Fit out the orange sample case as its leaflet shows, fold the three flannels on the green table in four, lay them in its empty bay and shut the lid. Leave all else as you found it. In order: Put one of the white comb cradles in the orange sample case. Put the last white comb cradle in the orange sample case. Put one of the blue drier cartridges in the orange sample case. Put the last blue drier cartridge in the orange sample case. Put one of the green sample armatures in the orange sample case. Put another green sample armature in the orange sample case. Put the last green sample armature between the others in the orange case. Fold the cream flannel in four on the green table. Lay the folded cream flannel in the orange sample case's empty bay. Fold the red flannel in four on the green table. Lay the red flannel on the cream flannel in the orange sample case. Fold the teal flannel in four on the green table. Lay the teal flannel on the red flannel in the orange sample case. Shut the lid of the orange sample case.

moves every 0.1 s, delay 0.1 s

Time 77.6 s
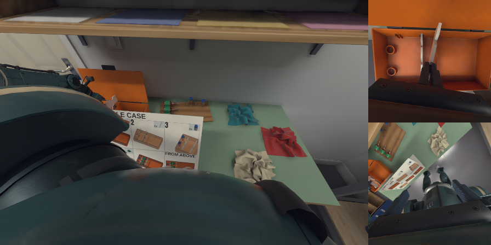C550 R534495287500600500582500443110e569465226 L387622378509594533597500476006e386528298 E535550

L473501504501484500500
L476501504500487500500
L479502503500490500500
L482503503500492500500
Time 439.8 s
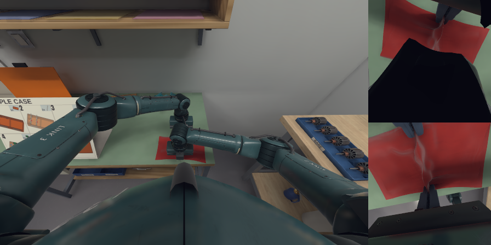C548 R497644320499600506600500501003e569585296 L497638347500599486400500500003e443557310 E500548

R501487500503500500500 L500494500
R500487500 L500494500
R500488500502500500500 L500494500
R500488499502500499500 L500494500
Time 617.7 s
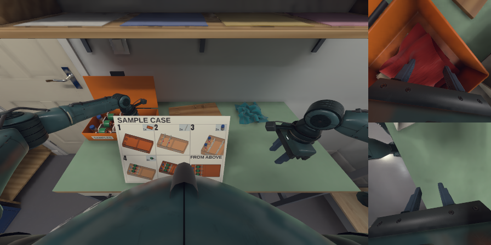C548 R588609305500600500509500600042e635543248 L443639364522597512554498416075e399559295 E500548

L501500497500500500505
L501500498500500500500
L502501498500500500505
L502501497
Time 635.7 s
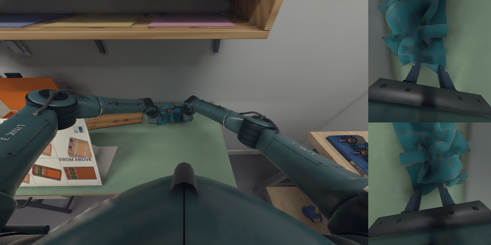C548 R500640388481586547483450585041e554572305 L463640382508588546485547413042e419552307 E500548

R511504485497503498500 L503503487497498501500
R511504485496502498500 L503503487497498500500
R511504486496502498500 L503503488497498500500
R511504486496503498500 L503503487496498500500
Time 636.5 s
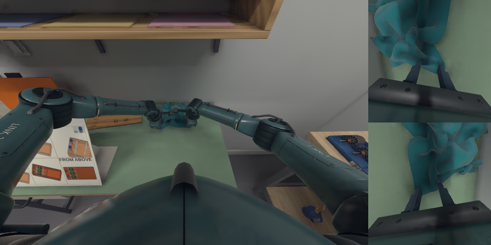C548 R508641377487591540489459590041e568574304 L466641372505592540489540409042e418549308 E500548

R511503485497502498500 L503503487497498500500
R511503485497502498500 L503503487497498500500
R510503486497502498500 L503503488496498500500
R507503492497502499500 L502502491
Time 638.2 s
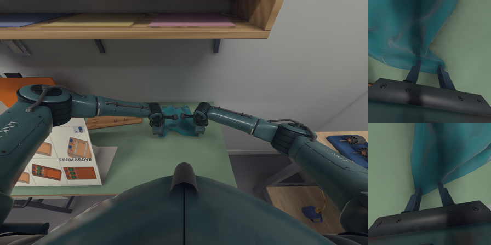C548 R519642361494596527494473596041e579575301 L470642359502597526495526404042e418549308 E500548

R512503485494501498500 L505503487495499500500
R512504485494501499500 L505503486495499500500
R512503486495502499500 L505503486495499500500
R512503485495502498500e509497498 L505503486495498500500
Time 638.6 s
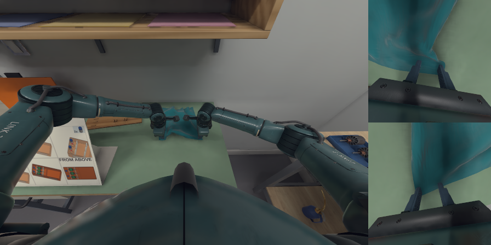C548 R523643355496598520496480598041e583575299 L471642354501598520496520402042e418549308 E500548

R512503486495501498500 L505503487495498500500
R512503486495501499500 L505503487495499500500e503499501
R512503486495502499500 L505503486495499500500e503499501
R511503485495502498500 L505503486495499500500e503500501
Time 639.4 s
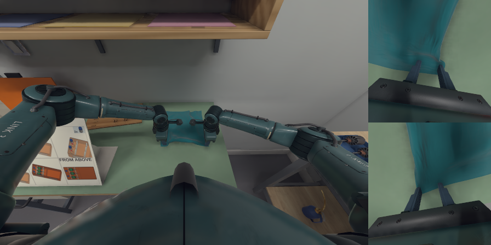C548 R532644344499600507500493600042e590574296 L475643344500600508500508400042e419549308 E500548

hold
hold
hold
R499497500499499499500 L500498499499499500500
R498494500498498499500 L498495498498497500500
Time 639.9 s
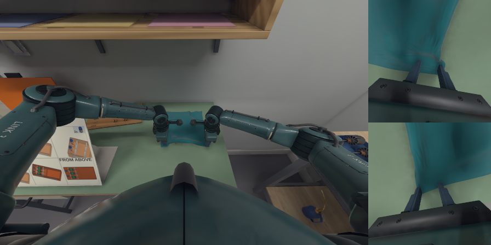C548 R532644344500600506499494600042e591574296 L475643343500600506501506400042e419549308 E500548

R496495499496495500500 L495496497496492500500
R494499498494492500500 L492499495494489500500
R496501498 L494501495495492500500
hold
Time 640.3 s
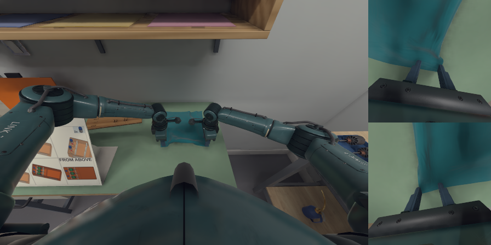C548 R530642343500600500491500600042e588573298 L473642342500600500512500401043e418550307 E500548

L500500500
R500500500
hold
R500502500 L500502500
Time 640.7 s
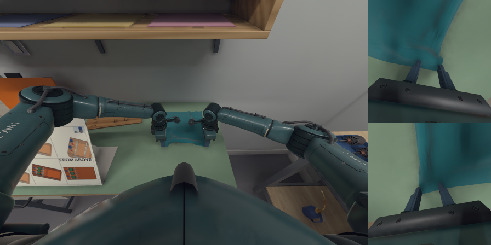C548 R530642343500600500491500600042e588573298 L472642342500600500512500401043e418550308 E500548

R500504500 L500504500
R500505500 L500505500
R500505500 L500504500
L500503500
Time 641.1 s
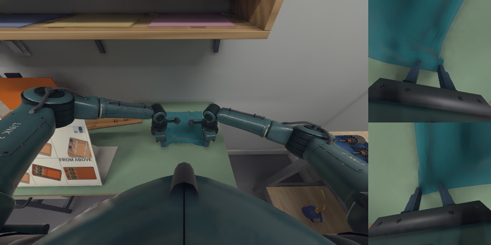C548 R530644343500600500491500600042e588574297 L473644342500600500512500401043e418551307 E500548

hold
R500501500
hold
hold
R500502500
L500502500
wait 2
R500502500499500500490 L500502500500500500490
R500502500499500500490 L500502500500500500490
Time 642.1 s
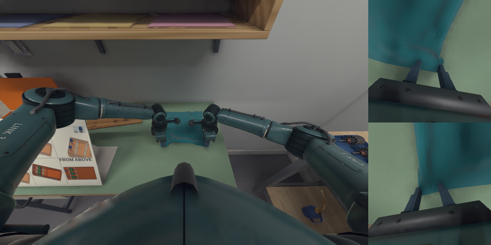C548 R530644343500600500491500600042e588574298 L473644342500600500512500401043e419551308 E500548

R500502500500500500490 L500502500500500500490
L500502500500500500495
hold
hold
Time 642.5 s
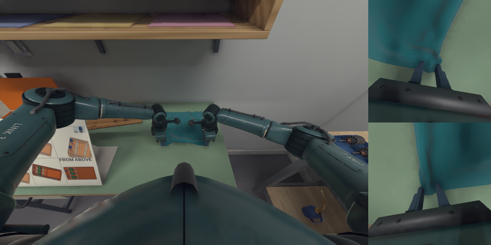C548 R530644343500600501491499600028e588574298 L473644342500600500512500401029e419551308 E500548

R500502500499500500490 L500502500500500500490
R500502500499500500490 L500502501500500500490
R501502500500500500493 L499502501500500500493
hold
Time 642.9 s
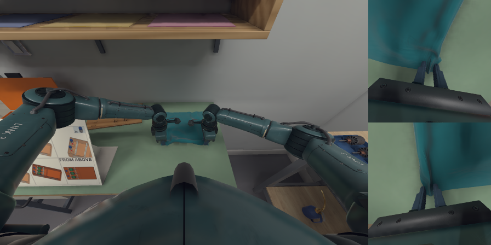C548 R530644343500600500491500600019e587574298 L473644342500600500512500401015e419551308 E500548

hold
hold
R500502500500500500493 L499502500500499500493
R500502500500500500493 L499502500500499500493
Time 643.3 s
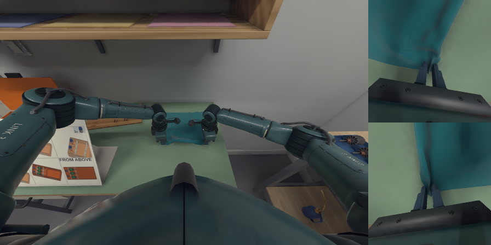C548 R530644343500600500491500600010e588574298 L473644342500600500512500401010e418551308 E500548

hold
L500502500500500500495
hold
hold
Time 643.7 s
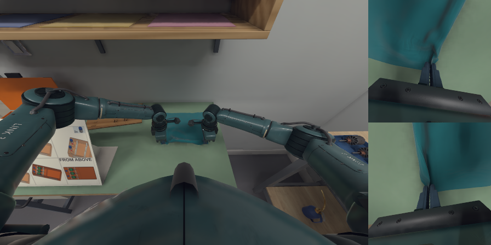C548 R530644344500600501491499600004e588574298 L473644342500600500513500401003e418551308 E500548

hold
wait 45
R501495496499501500500 L501495497500501500500
R501488494 L502488495500503500500
R501483493500502500495 L502483495500504500500
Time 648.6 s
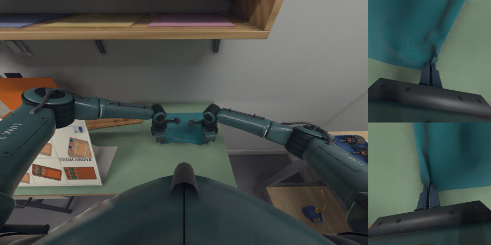C548 R531643342500600500492500600003e589573297 L473643341500600500512500401003e417549307 E500548

R500482493500503500500 L502483495500503500500
R501483493500503500500 L502484494500503500500e496487500
R501483493500502500500 L502484494500503500500e496485500
R501483490500502500500 L502484492500503500500
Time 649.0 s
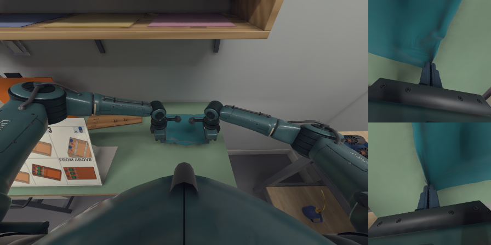C548 R531637340500600500495500600002e591572297 L474637339500600500507500400003e416546307 E500548

R501483488 L502483489
R502484486 L502483487500502500500
R502484486500501500500 L502484486500502500500
R502484487 L502484486500502500500
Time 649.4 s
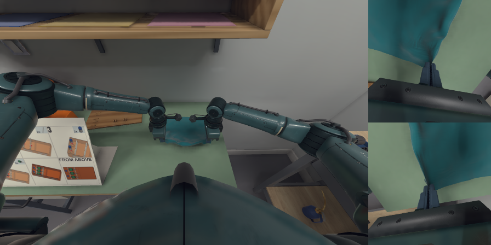C548 R531629335500600500497500600002e595569296 L474629335500600500504500400003e414541307 E500548

R501484487499501500500 L502483487
R501484487499501500500 L502484487500502500500
R501485488500502500500 L502485488
R501490492 L501491492
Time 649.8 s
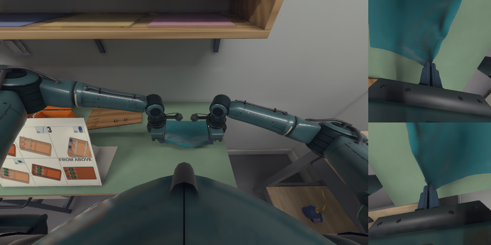C548 R532623330500600500499500600002e598567295 L475623329500600501502501400003e411537306 E500548

L500496497
L500500500499501500500
hold
hold
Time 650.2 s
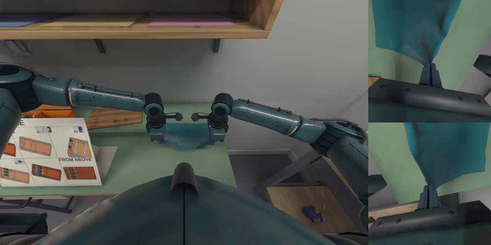C548 R532620328500600500500500600002e599567295 L475620327500600500501500400003e410535305 E500548

hold
Re500494502
Re502485505
Re502477508
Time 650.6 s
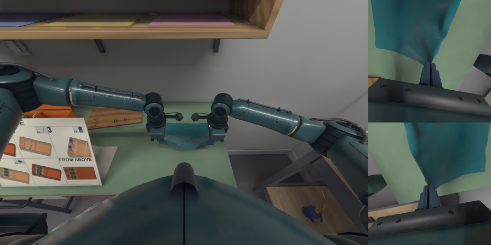C548 R532620328500600500500500600002e599566295 L475620327500600500500500400003e410536305 E500548

Re502476508
Re501474508
R500500499e500472508
Re498476507
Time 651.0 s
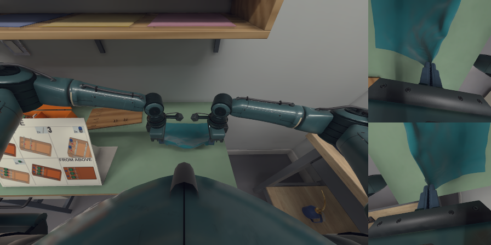C548 R532620328500600500500500600002e600556298 L475620327500600500500500400003e410536305 E500548

hold
R501500500
hold
hold
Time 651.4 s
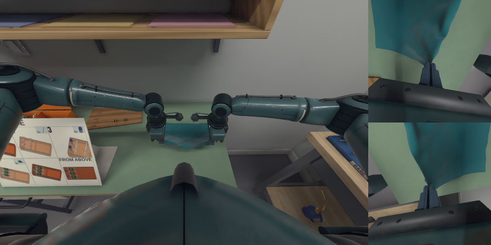C548 R532620328500600500500500600002e600550300 L475620327500600500500500400003e410535305 E500548

hold
R500500500500500499500
B494497500
B481492500
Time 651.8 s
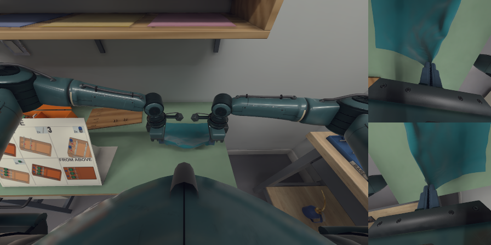C548 R532620327500600500500500600002e600550299 L476620327500600500500500400003e411535305 E500548

B465486500
B454482499
B449480499
B451481499
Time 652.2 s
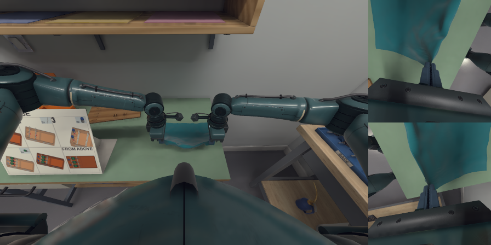C548 R532620328500600500500500600002e600550300 L475620327500600500500500400003e410536306 E500548

B459484500
L499501501500500500500 B472489500
B488495500
hold
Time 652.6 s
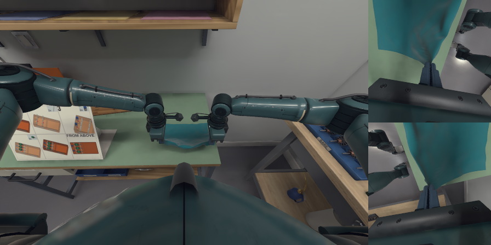C548 R532620328500600501500499600002e599550301 L475620327500600501500501400003e410536306 E500548

R499501502499500500500
hold
R500499499
R500500500
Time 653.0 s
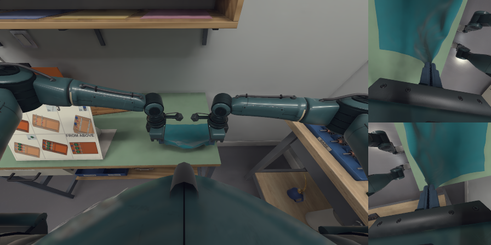C548 R532620327500600500500500600002e600550300 L475620327500600500500500400003e410535305 E500548

hold
hold
hold
R498491494 L498491494
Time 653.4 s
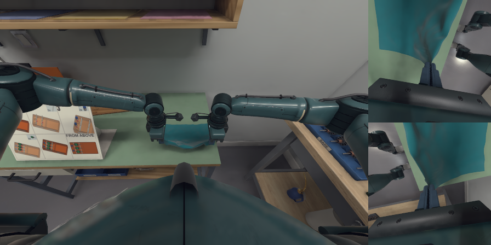C548 R532620328500600500500500600002e600550300 L475620327500600500500500400003e410535305 E500548

R496482488 L496482489
R495477485 L494477485
R495478485 L494477485
R495478486 L495478486
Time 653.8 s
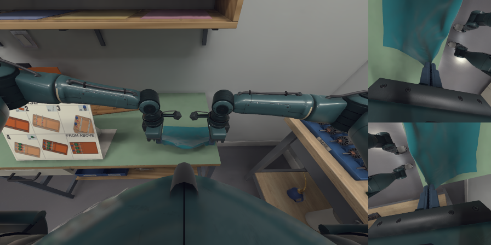C548 R530612322500600500500500600002e601547300 L473612322500600500500500400003e406531303 E500548

R495478486 L495478486
R495478485 L494478486
R496478485 L495477486e492485492
R497478484 L497478484
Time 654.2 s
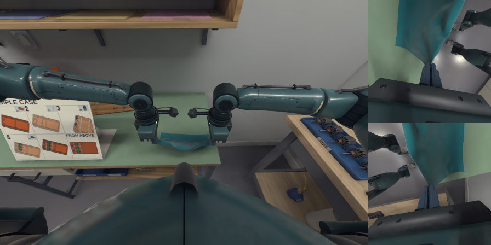C548 R528602316500600500500500600002e601543300 L471603316500600500500500400003e401526299 E500548

R499478483 L499478483
R500478482 L500478482
R501479482e502486499 L500478482
R501479482 L501478482
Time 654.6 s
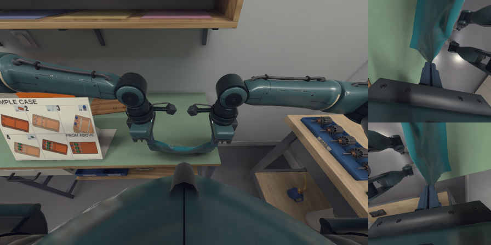C548 R527593309500600500500500600002e602539299 L471593308500600500500500400003e399521296 E500548

R500479482 L501478482
R500479482 L500479482500500500500
R500481483500500499500 L500481483
R501496490 L499496490
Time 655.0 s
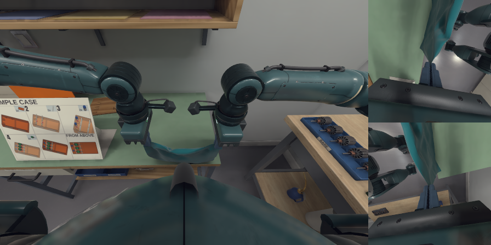C548 R527585301500600500500500600002e602534299 L471585301500600500500500400003e398516294 E500548

R501512498 L499513498
R502522502 L499523502e501508504
R502522502 L499522503
R501514501 L499514501
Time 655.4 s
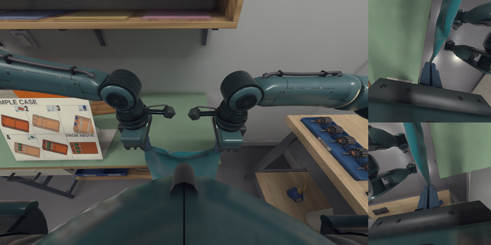C548 R528590301501600500500500600002e603536299 L471591300500600500500500400003e398518294 E500548

R500505500 L499505500
hold
hold
hold
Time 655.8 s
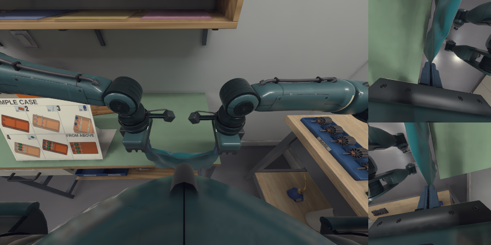C548 R528593301500600500500500600002e603538299 L470593301500600500500500400003e398520295 E500548

hold
hold
hold
hold
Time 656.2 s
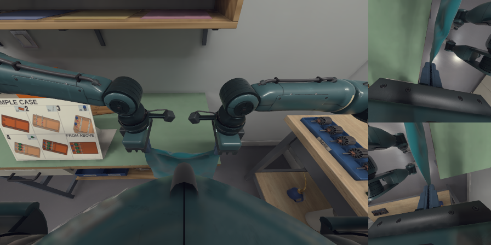C548 R528593301500600500500500600002e603538299 L470593301500600500500500400003e398520295 E500548

hold
hold
hold
hold
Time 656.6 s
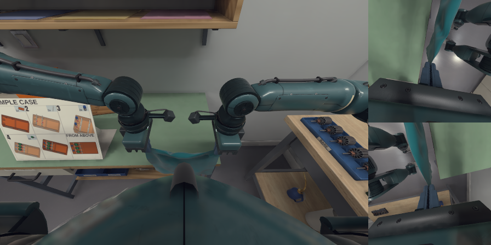C548 R528593301500600500500500600002e603538299 L470593301500600500500500400003e398520295 E500548

hold
hold
hold
hold
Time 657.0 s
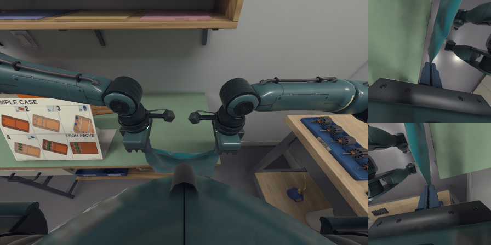C548 R528593301500600500500500600002e603538299 L470593301500600500500500400003e398520295 E500548

hold
hold
hold
hold
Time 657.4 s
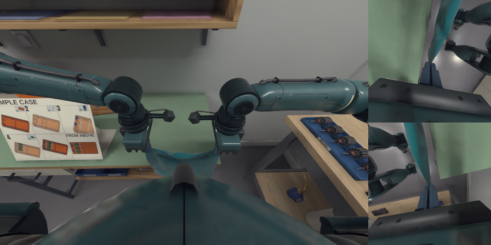C548 R528593301500600500500500600002e603538299 L470593301500600500500500400003e398520295 E500548

hold
hold
hold
hold
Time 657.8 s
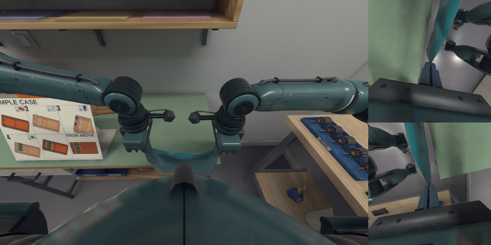C548 R528593301500600500500500600002e603538299 L470593301500600500500500400003e398520295 E500548

hold
hold
hold
hold
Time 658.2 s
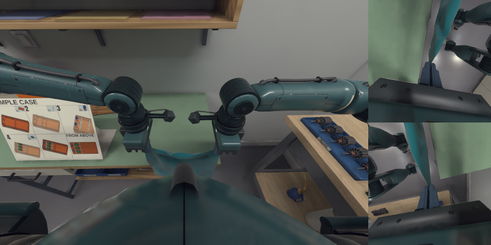C548 R528593301500600500500500600002e603538299 L470593301500600500500500400003e398520295 E500548

hold
hold
hold
hold
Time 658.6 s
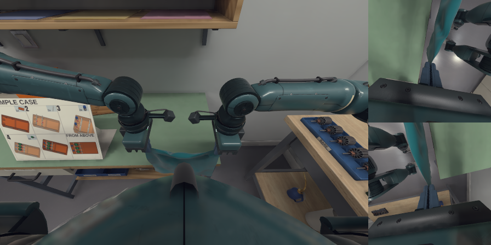C548 R528593301500600500500500600002e603538299 L470593301500600500500500400003e398520295 E500548

hold
hold
hold
hold
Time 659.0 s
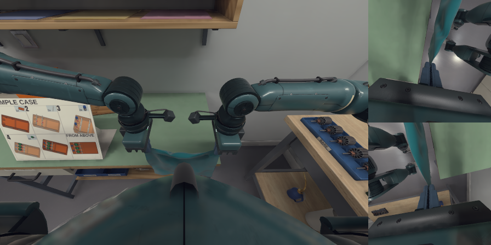C548 R528593301500600500500500600002e603538299 L470593301500600500500500400003e398520295 E500548

hold
hold
hold
hold
hold
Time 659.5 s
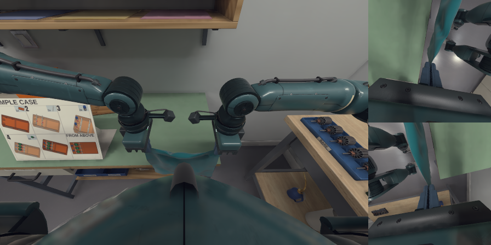C548 R528593301500600500500500600002e603538299 L470593301500600500500500400003e398520295 E500548

R500501501 L500501501
R500507504 L500507504
R501513507 L499513507
R501517509 L499517509
R500517509500500501500 L499517509
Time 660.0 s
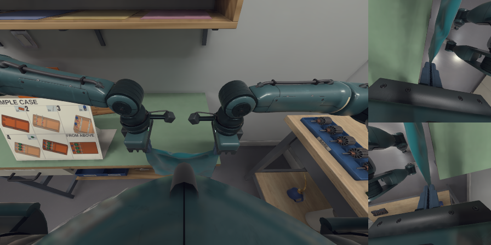C548 R528596303501600500500500600002e603541299 L470596303500600500500500400003e398522296 E500548

R500516509 L499517509
R501516509 L500516509
R500513513 L500513513
R500510518 L500510517
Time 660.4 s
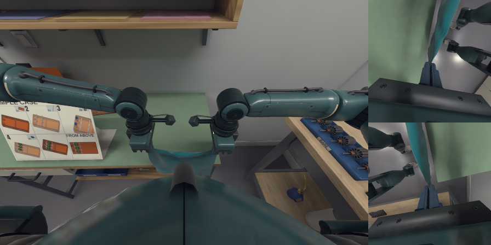C548 R529603306500600500500500600002e603544298 L470603306500600500500500400003e399525297 E500548

R499508520 L499508520
R500508520 L499508520
R500508520 L500509520e506501504
R500509520e495500503 L500509519e506502504
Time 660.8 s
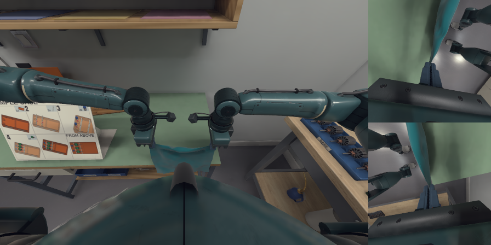C548 R529607314500600500500500600002e602546299 L470607314500600500500500400003e400528299 E500548

R499509520 L500508520
R499508520 L500508520
R499508520 L500508520
R500508520 L500508519
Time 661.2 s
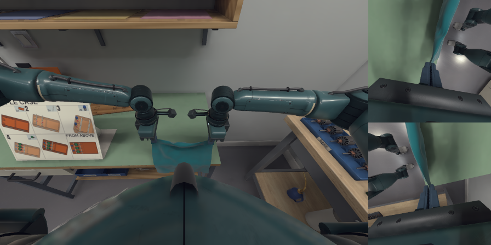C548 R528610323500600500500500600002e599547301 L470611323500600500500500400003e403530301 E500548

R500509520 L500508520
R500508520 L500509520
R500506520 L500507520500500500500
R499504521 L500504520
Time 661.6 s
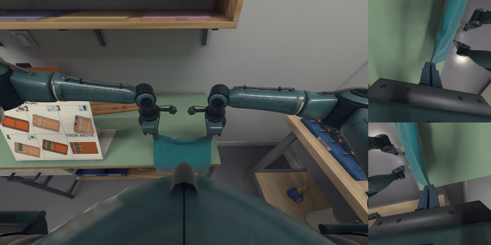C548 R529614331500600500500500600002e597548302 L470614330500600500500500400003e405532303 E500548

R499504521 L500503520
R500504521 L499503521
R500503521 L499504521e510501505
R500503521 L500504520
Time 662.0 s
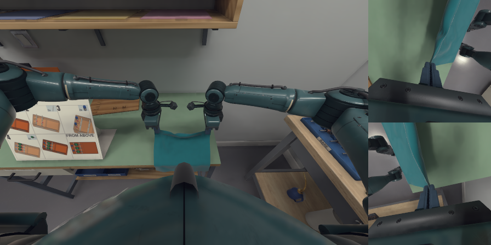C548 R528616339500600500500500600002e593549304 L470615339500600500500500400003e408535304 E500548

R500503521e490498505 L500504520
R500504520 L500503520
R499504521 L499504521500500500500
R499504521 L500504521
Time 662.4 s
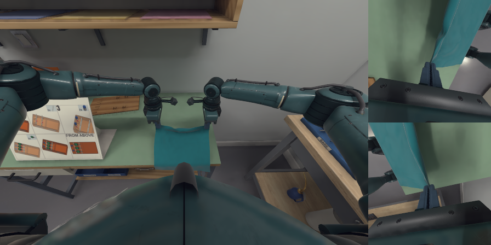C548 R529617349500600500499500600002e587549306 L470617349500600500500500400003e414536307 E500548

R500503521 L500504521
R500503521 L500504520500500500500
R500504521 L499503520
R499504521 L500503520
